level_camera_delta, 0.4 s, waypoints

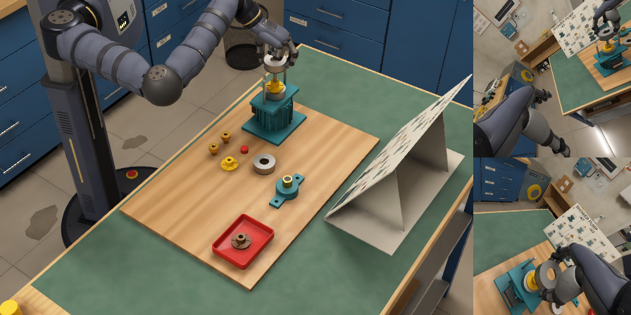R 71 1023 1410, 0 100 0, 98 0 -21, 53, tips 15 12 124, 24 80 125, 6 80 125, -10 42 56, -22 42 51. L 13 930 1802, 0 100 0, -89 0 45, 96, tips 15 12 123, 21 -106 124, 4 -106 125, -13 -107 122, -28 -104 102. Base. Camera 1261, -2 70 71, 100 3 0

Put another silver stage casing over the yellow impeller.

R500550500500500500485t500519497i500492499m500491499r500500500l501499501 L500500500 B500500500
